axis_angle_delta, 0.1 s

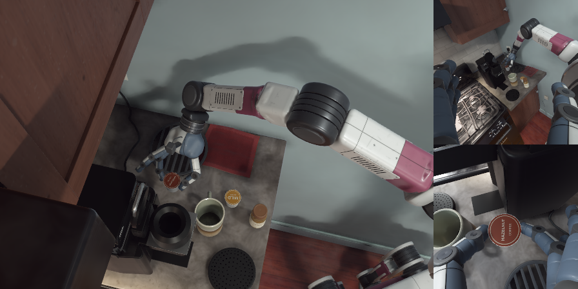R 569 -563 153, 53 47 -70, 67 -74 1, 37, tips 0 -30 145, 23 85 142, 0 25 146, -23 85 142. L 280 110 571, 30 -94 -18, -91 -22 -36, 126, tips 0 76 145, 23 -74 147, 0 -74 147, -23 -74 147. Camera 636 -131 1272, -17 -39 -90, -93 37 2

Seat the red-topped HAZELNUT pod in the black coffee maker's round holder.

right position: -0.8 1.9 5.8; rotation: 0.04 0.00 -1.00 13.3; gripper: 2.3; thumb: 0.0 0.8 -0.2; index: 0.0 -0.5 0.2; middle: 0.0 -1.2 -0.3; ring: 0.0 -0.5 0.2
left position: -0.1 0.0 0.0; rotation: 0.05 -0.97 0.25 0.1
